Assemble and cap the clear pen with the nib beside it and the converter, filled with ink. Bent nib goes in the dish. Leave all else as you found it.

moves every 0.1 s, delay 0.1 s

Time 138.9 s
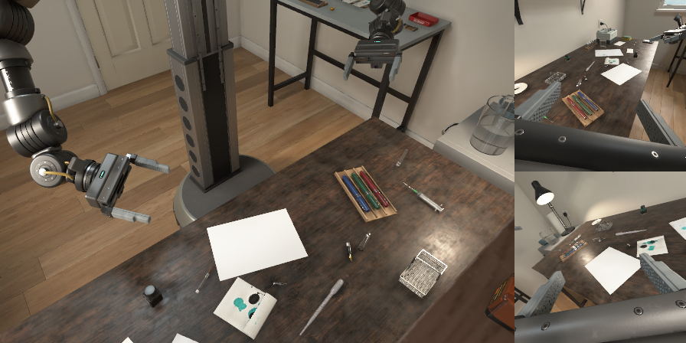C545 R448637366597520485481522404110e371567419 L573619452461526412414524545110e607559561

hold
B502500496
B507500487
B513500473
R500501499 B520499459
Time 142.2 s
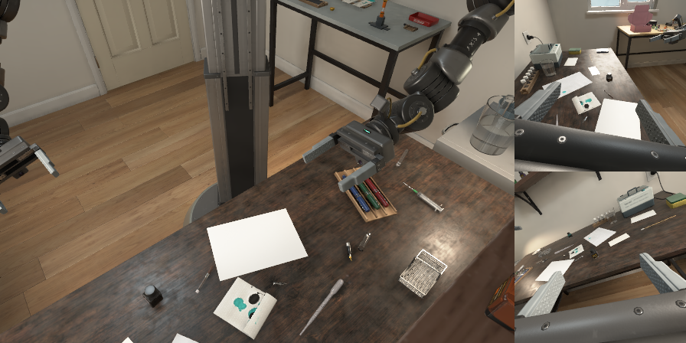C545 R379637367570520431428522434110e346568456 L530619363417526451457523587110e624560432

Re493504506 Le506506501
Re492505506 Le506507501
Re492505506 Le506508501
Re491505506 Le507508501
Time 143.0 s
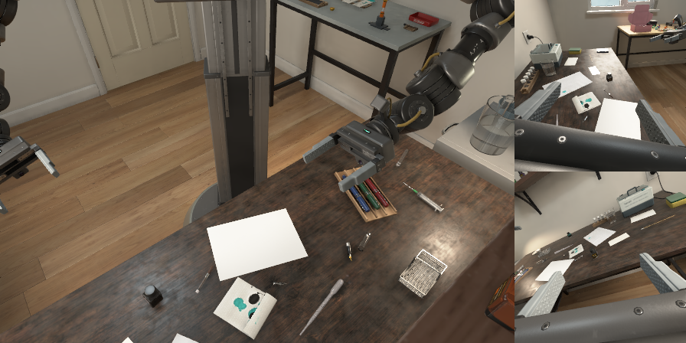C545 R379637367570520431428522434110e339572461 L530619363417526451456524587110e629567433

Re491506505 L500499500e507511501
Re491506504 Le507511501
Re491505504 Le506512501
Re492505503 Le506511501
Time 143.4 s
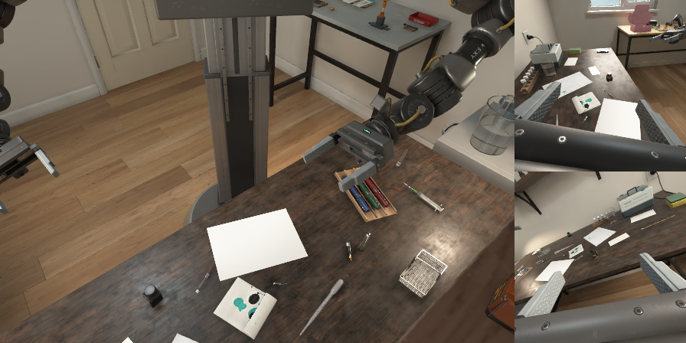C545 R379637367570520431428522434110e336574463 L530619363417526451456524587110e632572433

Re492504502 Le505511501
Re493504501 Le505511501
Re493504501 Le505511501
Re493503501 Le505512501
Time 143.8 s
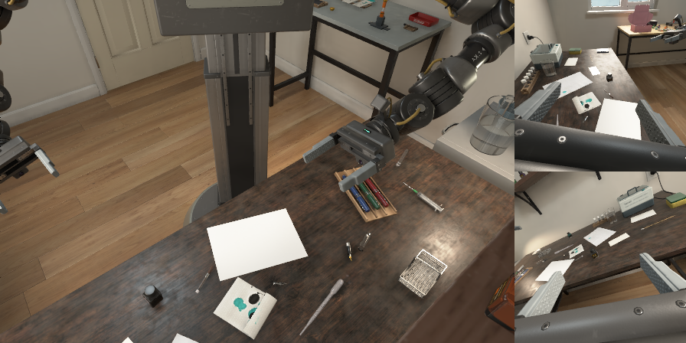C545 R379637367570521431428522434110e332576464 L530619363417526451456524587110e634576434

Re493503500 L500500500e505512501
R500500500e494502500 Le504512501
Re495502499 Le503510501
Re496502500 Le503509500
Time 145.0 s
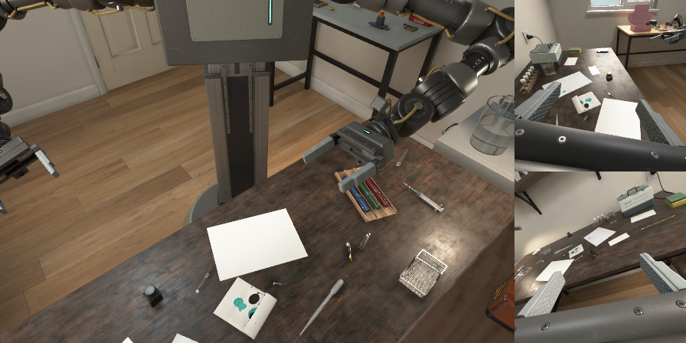C545 R379637367570520431428522434110e329578464 L530619363417526451457524587110e637584434

hold
hold
R508506499507502497500e501505502 L490505497501499500500
R516512497515504494460e502510500 L478511493502498500460
R524515494523506491460e502510493 L464517488503496499460
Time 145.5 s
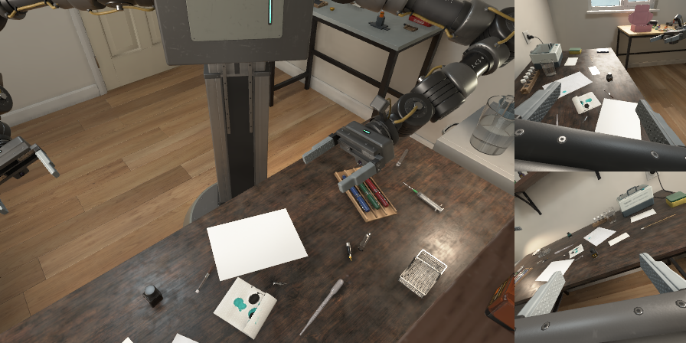C545 R381638367569523432428528437110e329580464 L528620363417526451456523587110e634587431

R527517492529508489460e500504485 L456521485505495499460
R528517491531511488460 L452522484506494499460
R527515491532513489460 L452523484506493499467
R526512491532514489460 L452523484506492499500
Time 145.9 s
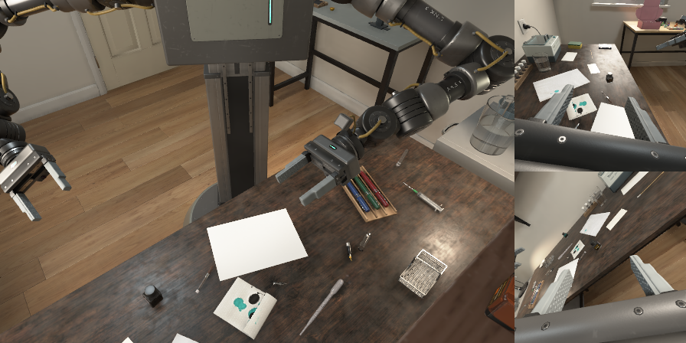C545 R392645363566538435429560464070e329582458 L510628357421531447450518585068e621599416

R525509491531515489473 L451523484507492499500
R524508490530517490500 L451523484507491499500
R523506489530518490500 L452522484506491499500e448524473
R523504488530520491500 L451523484506491500500e446523476
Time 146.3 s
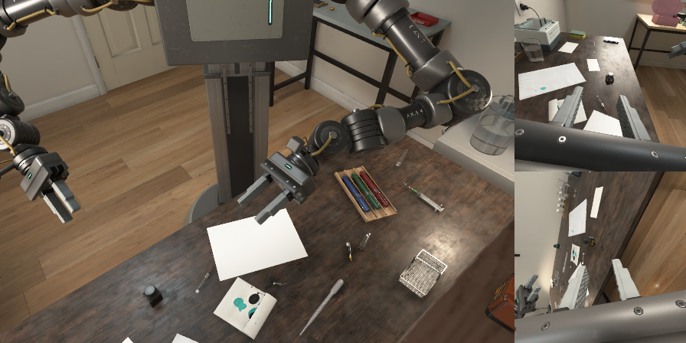C545 R402649359559555441437577509036e332589449 L490638350428537441440511580050e601610404

R523503488529521491500 L452523484506491500500
R522502488528522492500 L452523484506491500500
R521500487527523493500 L453523483505492499500
R521499486526524494500 L454526483505492500500
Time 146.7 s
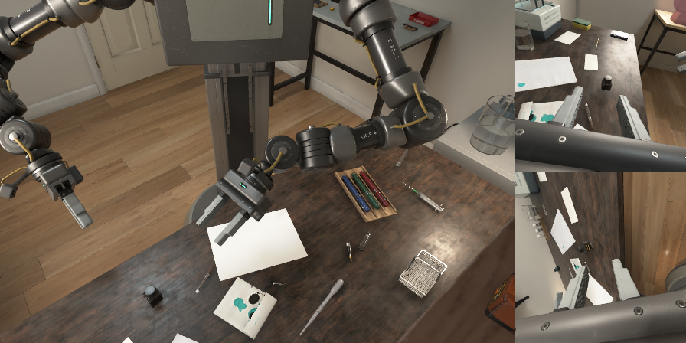C545 R411650354551570450457571556036e338600435 L470647344436542436431504572050e577619397

R521498486525526495500 L458530483505493500500
R521497486525527495500e529506444 L468534484504494500500
R520496485524527496500e527491442 L480535486502495500500
R520495485523529497500e526480442 L490531490501497500500
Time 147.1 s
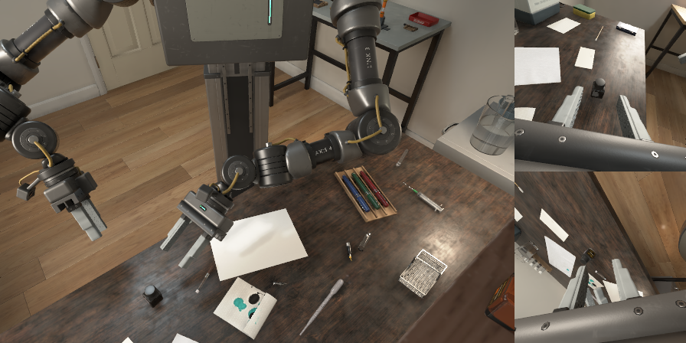C545 R420650348541582460489548587036e349603413 L454660337442547433425500566050e558624397

R519494484522530499500e528473443 L495522493
R520493484521531500500e531470445 L499512496
R520493483519531500500e533468450
R521493483518532501500e536463452 L501501500
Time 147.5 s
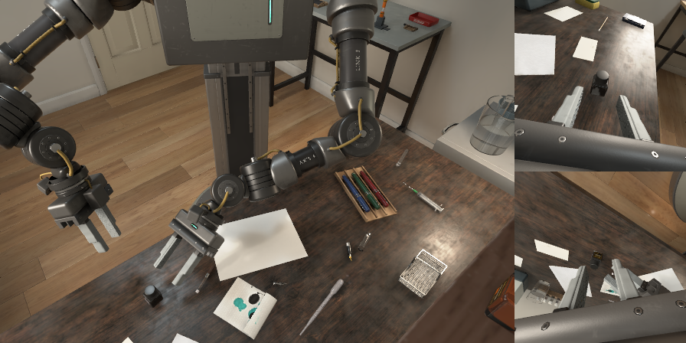C545 R427648341528592472528520594036e361592391 L451667335443547433424500565050e554625399

R521494483518532502500e539459455
R522495482516533504500e543459459
R523496481515533505500e549461463
R525498480513534506500e556468467
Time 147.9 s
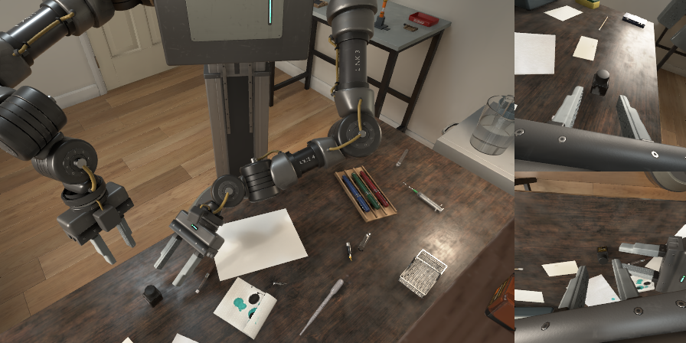C545 R436646334515598485567501574036e378575373 L451668335443547433424500565050e554625399

R525502480512534506500e559473472
R518515486510530507500e552485481
R509525493508525506500e539495489
R502528498504515504500e524501494
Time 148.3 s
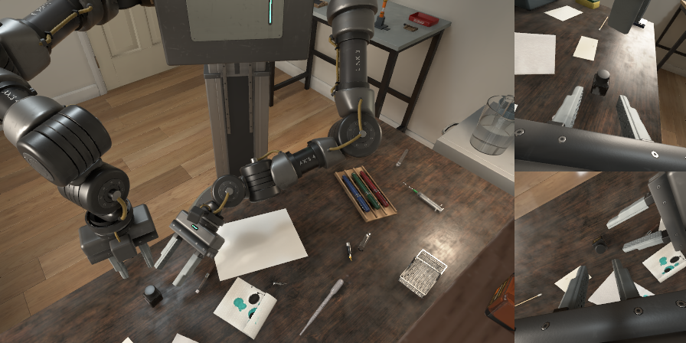C545 R444649327502600498593499537036e399568364 L452668335443547433424500565050e554626399

R499522499e510502498
R499513500500500500500e502501500
hold
hold
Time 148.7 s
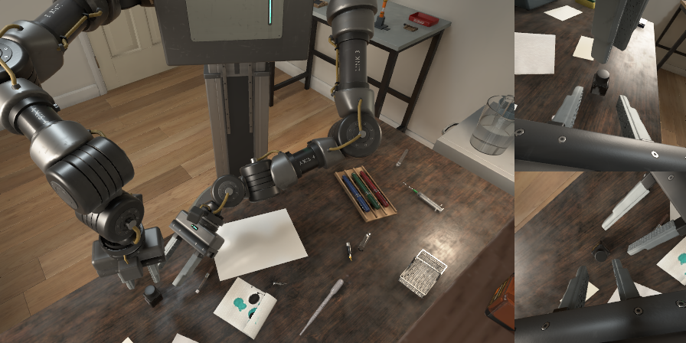C545 R444657326500600500596500529036e401569364 L451668335443547433424500565050e554626398

hold
hold
R501509502e502502500 L496507495
R501518502e504504500 L491515490
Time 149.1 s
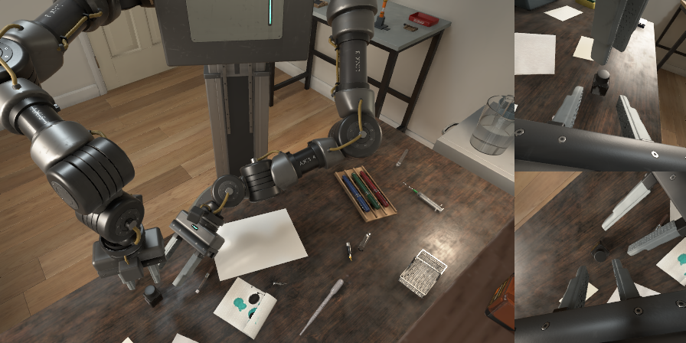C545 R445658327500600500596500529036e402569364 L451668334443547433424500565050e553626398

R501523501e504508501 L488516486
R500521500e505510500 L488513486
R500517501 L490508488
R500511500 L493505492
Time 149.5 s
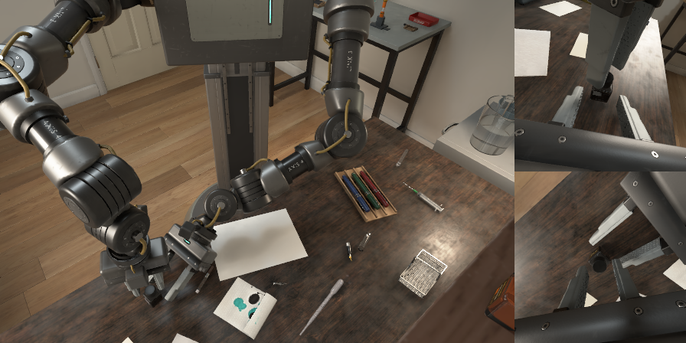C545 R445666327500600500596500529036e404572364 L446674329443547433424500565050e544625399

L497503496
R501502500
L500500500
R500500501
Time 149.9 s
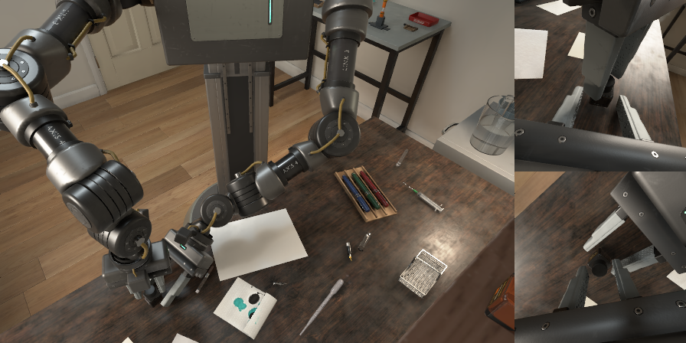C545 R445668327500600500596500529036e404574364 L445675328443547433424500565050e542625399

hold
hold
R500500500500500500464 L500500500500500500460
L500500500500500500460
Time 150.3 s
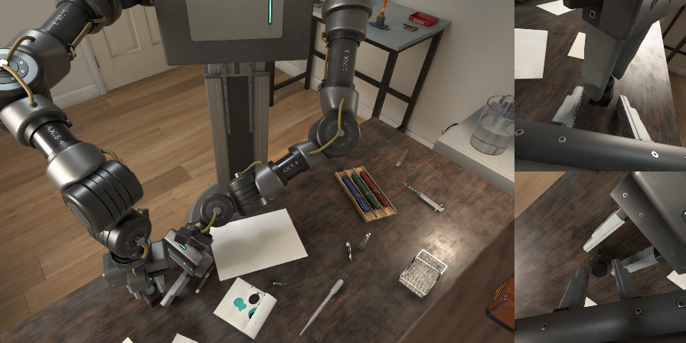C545 R445668327500600500596500529030e404574364 L445675328443547433424500565046e542625399

L500499500500500500460
L500499500500500500468
hold
hold
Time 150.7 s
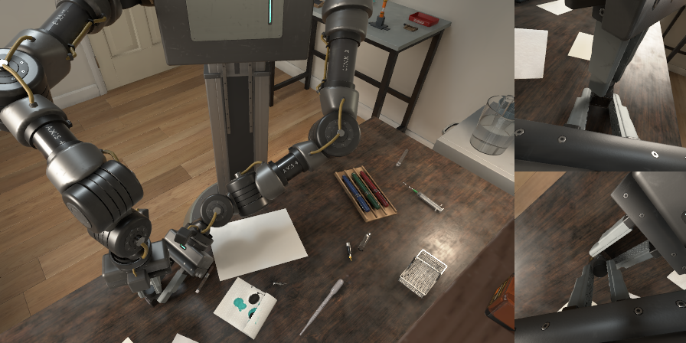C545 R445668327500600500596500529021e404574364 L445675328443547433424500565028e542625398

hold
hold
R501500500500490500500
R501500500500479500500
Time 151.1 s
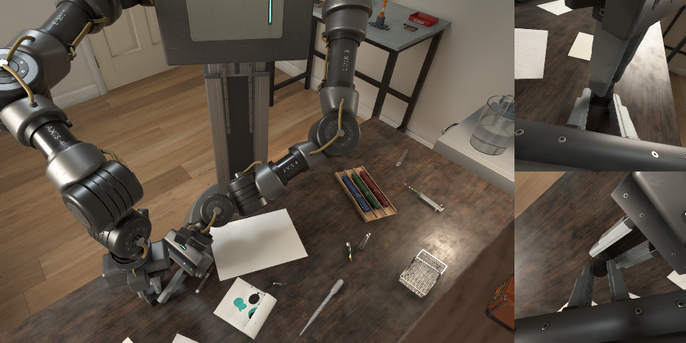C545 R445668327500600500594500533021e404573364 L445675327443547433424500564028e542625399

R500500500500473500500
R500500500500470500500
R500500500500460500500
R501500500500449500500e504487499
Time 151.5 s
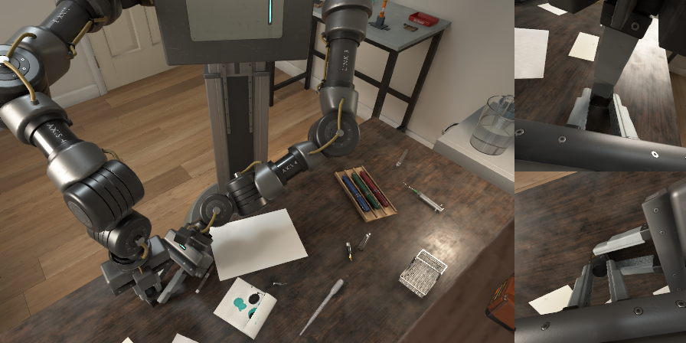C545 R445668327500600500571500570021e405571363 L445675327443547432423500564028e542625399

R501500500500444500500
R501500500500443500500
R500500500500443500500e506487498
R500500500499443500500
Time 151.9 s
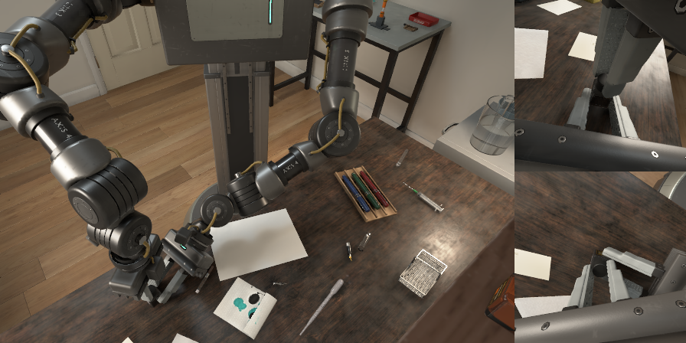C545 R445668327500600500500500600021e407566363 L445675328443547433424500565028e542625398

R501500500499443500500
R501500500500443500500
R500500500500443500500e502497499
R500500500500443500500e500500500
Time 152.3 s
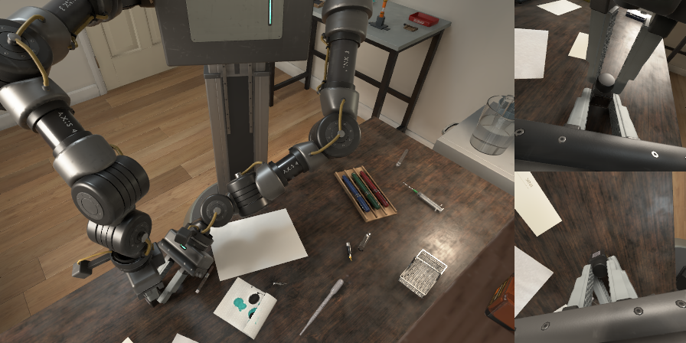C545 R445668327500600500428500569021e409562362 L445675328443547433424500565028e543625398

R500500500500444499500e498501500
R500500500500443500500e500500501
R501500500500443500500e499500500
R501501501500442500500e499501500 Le501501500
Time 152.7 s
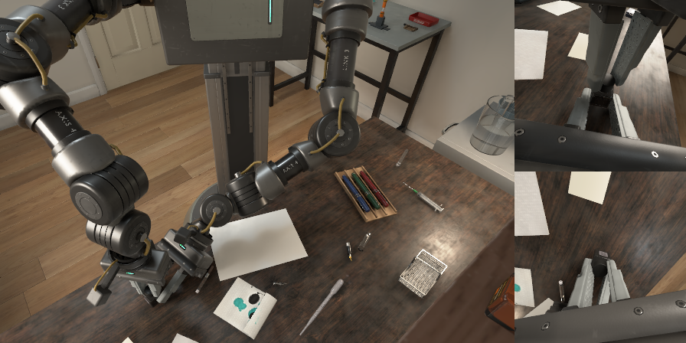C545 R445667327500600500400500497021e409562362 L445675328443547433424500565028e543625398

R501500500500443499500e498502499
R501500499500443499500e500499500
R500501501500443500500e500502499
R500499500500443500500e499501501
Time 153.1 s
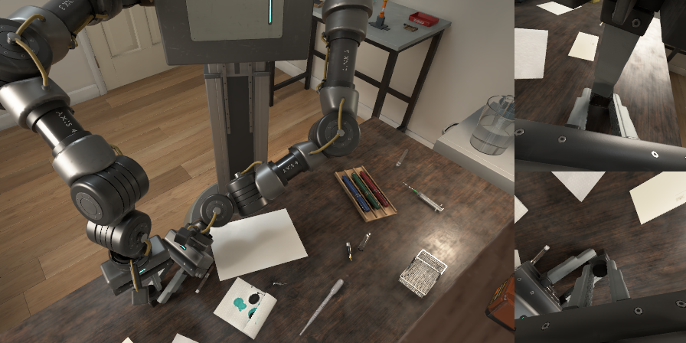C545 R445667327500600500432500426021e409562362 L445675328443547433424500565028e542625398

R501500500500443499500
R500500500500443499500e499499499
R500500500500443500500e499502501
R501500500500446500500
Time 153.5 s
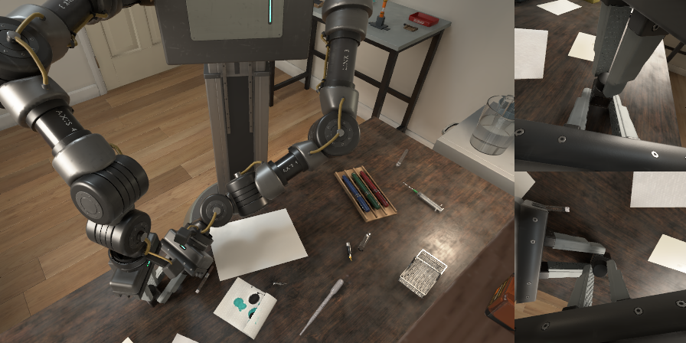C545 R445667327500600500506500400021e409562362 L445675328443547433424500565028e542625398

R501500500500466500500
R501500500500485500500
hold
hold
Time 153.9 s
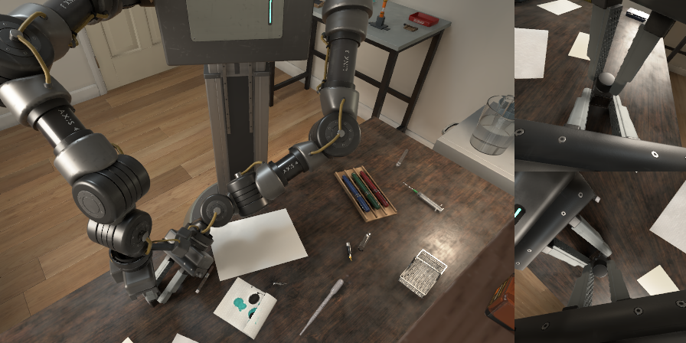C545 R445667327500600500537500407021e410560362 L445675328443547433424500565028e543625398

R500500500500501499510
R500500500500501499509
hold
hold
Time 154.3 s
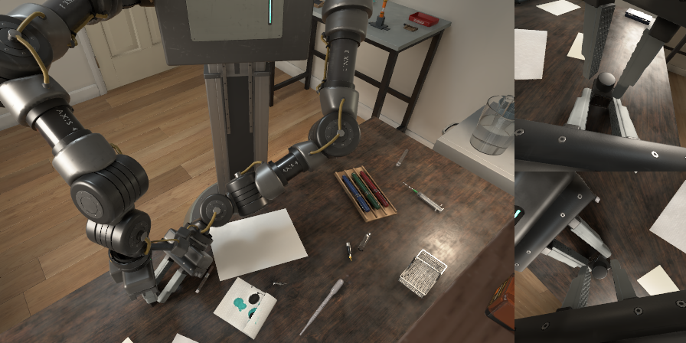C545 R445667327500600500536500407030e409560362 L445674328443547433424500565028e542625398

R500500500500503500500
R500500500500521500500
R500499500500541501500
R500500500500553501500
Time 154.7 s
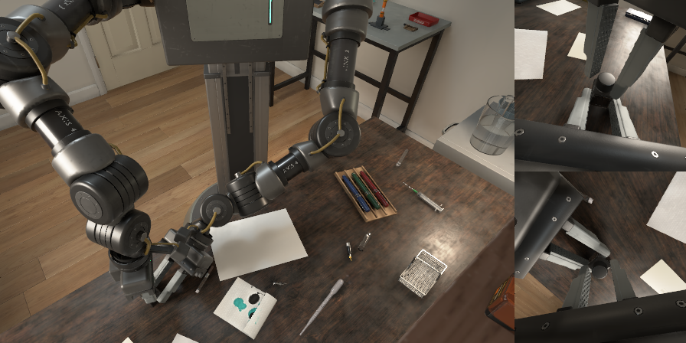C545 R445667327500600500508500400030e408562362 L445675328443547433424500565028e542625398

R500500500500555500500
R500500501500555500500
R500499500500555500500
R500500501500555500500
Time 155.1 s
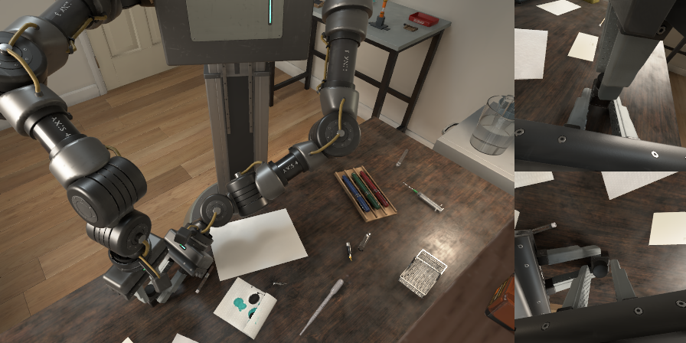C545 R445667327500600500437500423030e406568363 L445675328443547433424500565028e542625398

R500500500500556500500
R500501500500555500500
R500500500500555500500
R500500500500555500500
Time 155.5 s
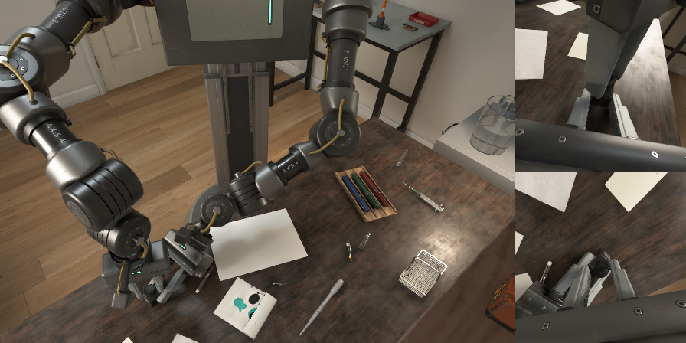C545 R445667327500600500401500490030e404573364 L445675328443547433424500565028e543625398

R500500500500555500500
R500500500500555501500e499503502
R500500501500556501500e501499500
R501499500500555500500e500497500
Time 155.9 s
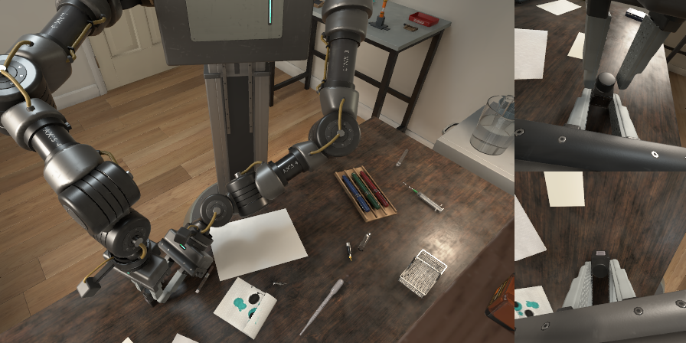C545 R445667327500600500422500563030e403576364 L445675328443547433424500565028e542625398

R501500500500555500500
R500500500500556500500e499500501
R500500501500556500500e501499499
R500499500500555500500e501497499
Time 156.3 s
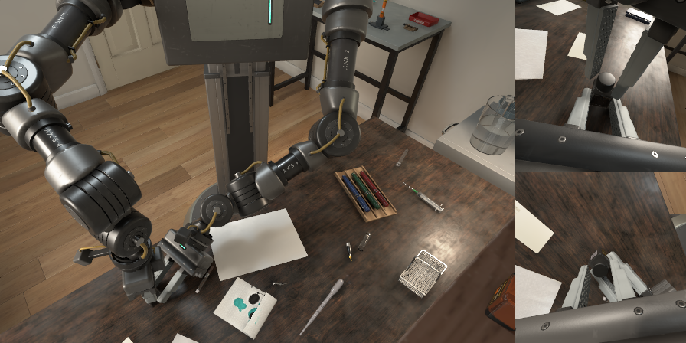C545 R445667327500600500488500599030e403576364 L445675328443547433424500565028e542625398

R500500500500552500470e499500501
R500500500500534500500
R500500500500514500500
hold
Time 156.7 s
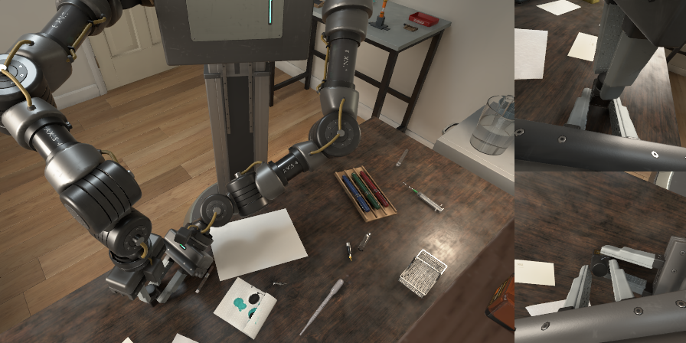C545 R445667327500600500537500593022e403576364 L445675328443547433424500565028e542625398

hold
hold
R500499500500496500500
R500499500500478500500
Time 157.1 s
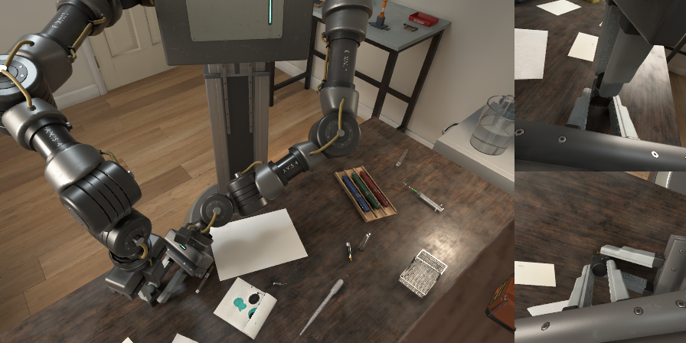C545 R445667327500600500535500594021e403576364 L445675328443547433424500565028e542625398

R500500500500459500500
R500500500500447500500e504486497
R500499500500445500500
R500499500500445500500
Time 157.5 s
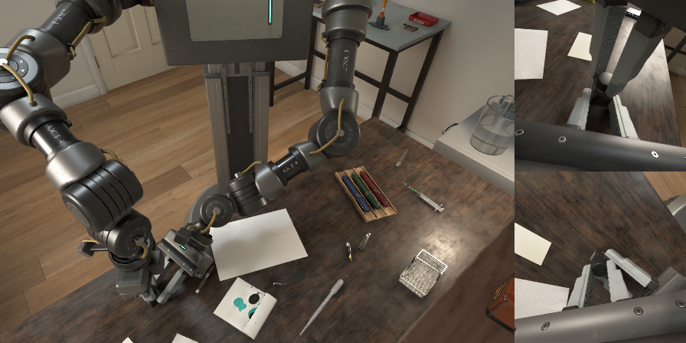C545 R445667327500600500471500596021e404571364 L445675327443547433424500565028e542625398

R500499500499444500500
R500499500499445500500
R500499500500445500500
R500500500500444500500e506485499
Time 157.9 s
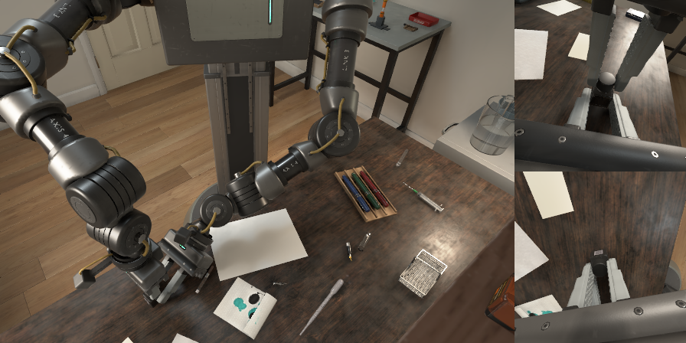C545 R445667327500600500412500548021e406567363 L445675327443547433424500565028e542625398

R501499500500445500500
R501499500500445500500
R501499500500445500500e504494499 L500500501
R500499500500445499500
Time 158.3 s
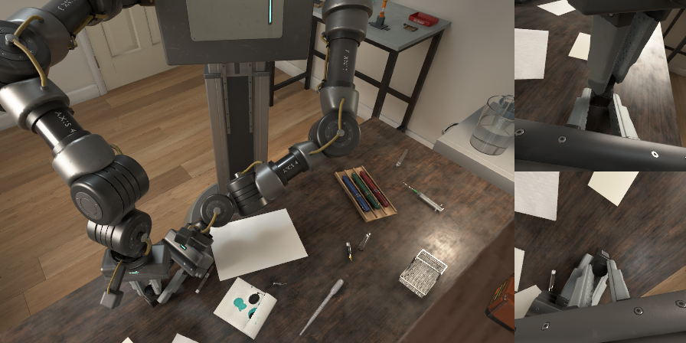C545 R445667327499600500404500472021e409562362 L445675327443547433424500565028e542625398

R500499499500445499500e499499500
R500499499500445499500e500498500
R501499500500445500500e500501500
R501499500499445500500e499500500 Le501501500
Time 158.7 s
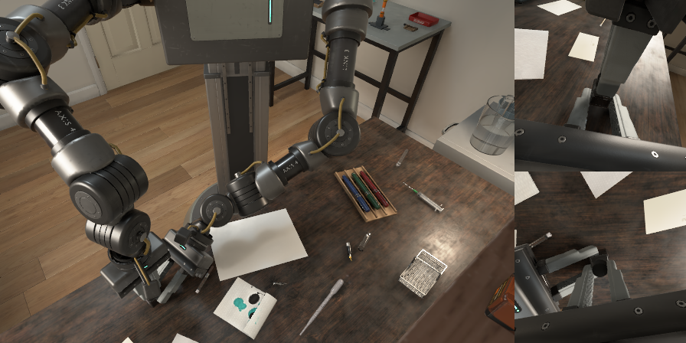C545 R444667327500600500451500413021e409561362 L445675328443547433424500564028e543625398

R501499500500445499500e498501499
R501499500500444499500
R500500501500448500500e500500500
R501498500500466500500
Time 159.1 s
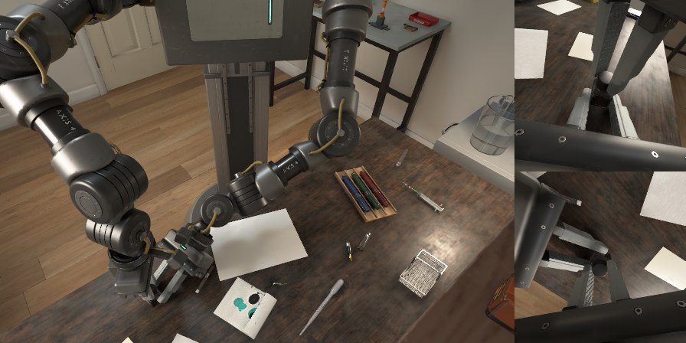C545 R445667327500600500524500403021e409560362 L445675328443547433424500565028e543625398

R501497500
hold
R501499500500500500500
hold
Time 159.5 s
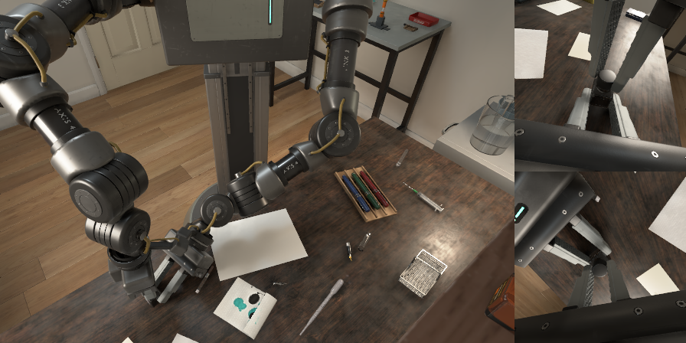C545 R445666327500600500536500407021e409560362 L445675328443547433424500565028e543625398

R501499500
hold
R501493500
R501482501
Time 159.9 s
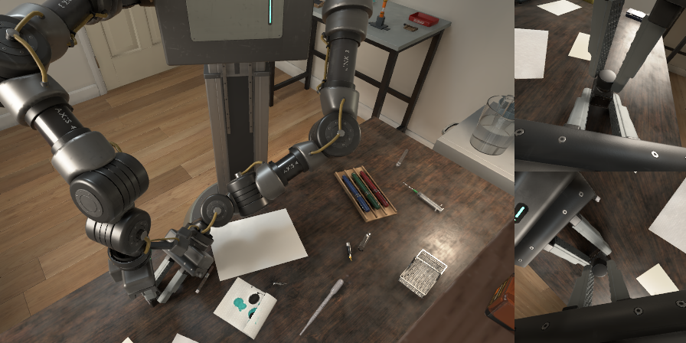C545 R445666327499600500536500407021e409560362 L445675328443547433424500565028e543625398

R494478497500504499500
R480483491500509500500
R469499485500513500500
R464516482500514500500
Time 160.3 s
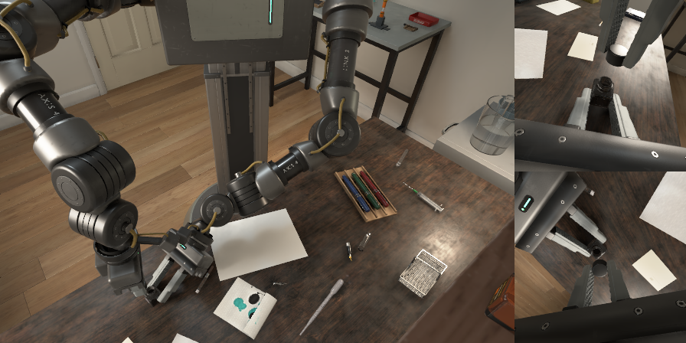C545 R438659324500600500527500404021e404556363 L445675328443547433424500565028e542625398

R469528485500513500500 L500500499500500500516
R482531491500510500500
R493526497
R499520500499502501500
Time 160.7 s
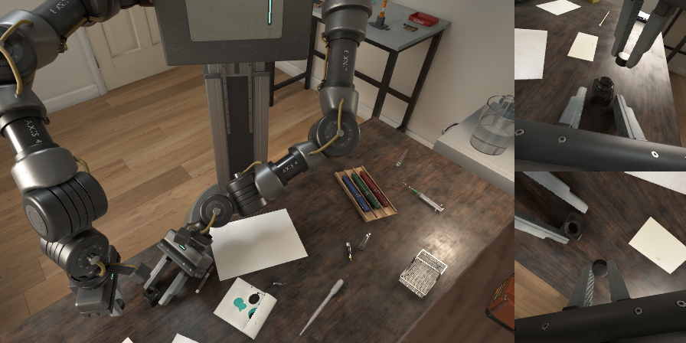C545 R430671320500600501513501401021e403566363 L445675327443547433424500565044e542625398

R500514500
R500510500
R500506500 L504497505
L510492513
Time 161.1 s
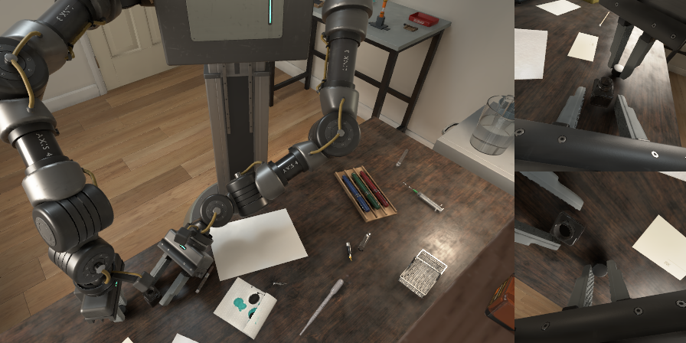C545 R429676320500600500512500401021e404569363 L446674328443547433424500565044e543625398

L519485522501500499500
L526478531504501498500
L530471532507502496500
L530464529509502494500
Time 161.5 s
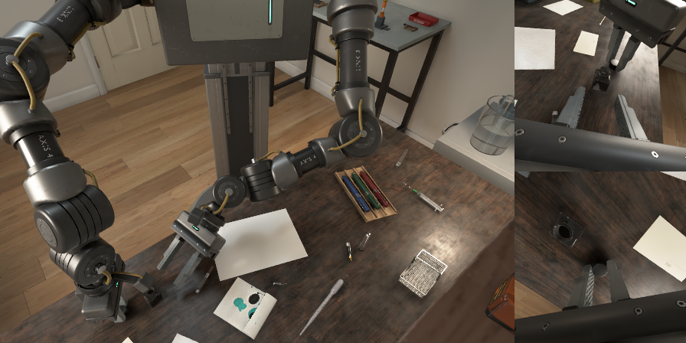C545 R430676320500600500512500401021e404569363 L455666339443552436425499566044e559625398

L528461522510502493500
L525461517509502494500
L522467511507502495500
L516476507505501496500
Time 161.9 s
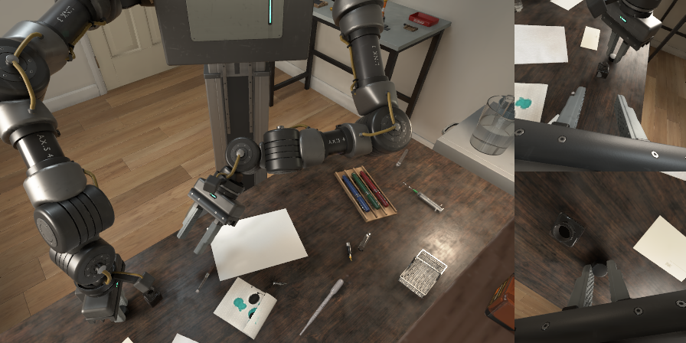C545 R430676320500600500512500401021e404569363 L466651346447563444426497567044e568619395

L510485504
L504492502
L501499501501500499500
hold
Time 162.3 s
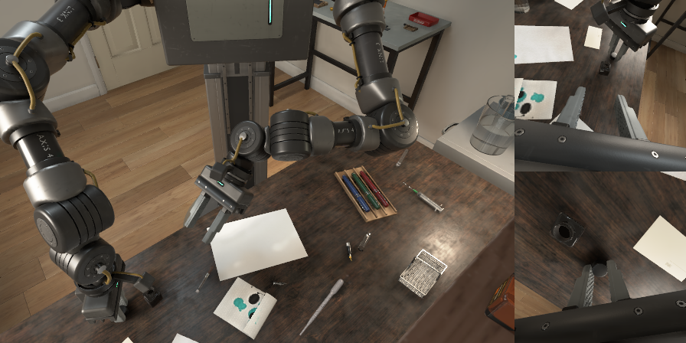C545 R430676320500600500512500401021e404569363 L468647348448566446426497568044e569617393

hold
R500500500500500500513
hold
hold
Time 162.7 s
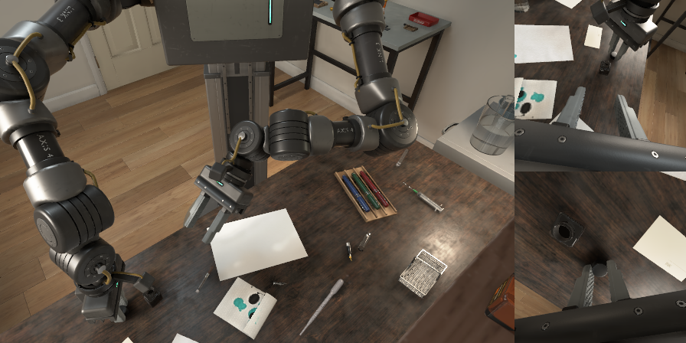C545 R430676320500600500512500401033e404569363 L468647348448566446426497567044e568616393

hold
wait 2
R500489500
R500478500
R500464500 L500499500
